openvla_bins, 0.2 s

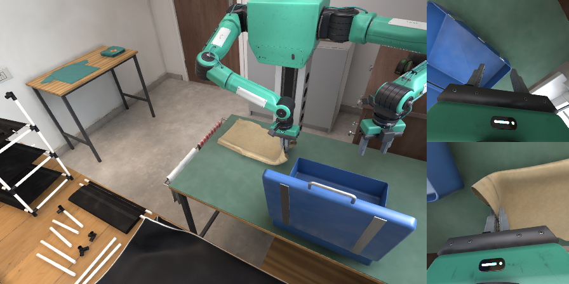R 317 27 1145, 18 78 60, -82 -23 53, 7. L 535 28 867, 12 74 66, 99 -8 -9, 60. Base. Camera 1610, -11 -75 -65

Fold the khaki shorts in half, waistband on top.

117 114 124 115 141 115 14 128 128 128 128 128 128 139 128 128 128
